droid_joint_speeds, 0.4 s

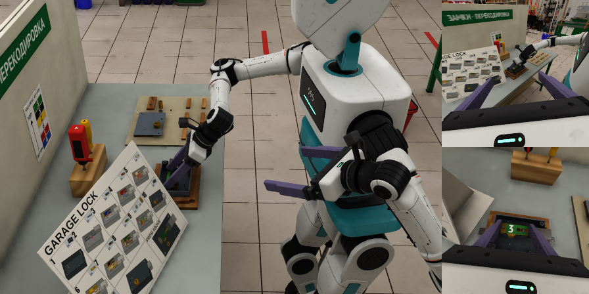R joints 69 27 -83 110 -146 94 90, 535 -98 51, 59 -11 -80, -18 -98 0, 77. L joints -28 51 80 143 -49 81 -10, 274 247 319, 53 -75 -41, -78 -62 13, 128. Torso joints 388. Base. Camera 573 1113 1043, -13 -80 -59, -99 16 0

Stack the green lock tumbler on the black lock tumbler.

[-0.02, 0.00, -0.01, -0.01, -0.02, -0.02, 0.01, 0.48, 0.00, 0.00, 0.00, 0.00, 0.00, 0.00, 0.00, 0.00, 0.000, 0.000, 0.000, 0.000]
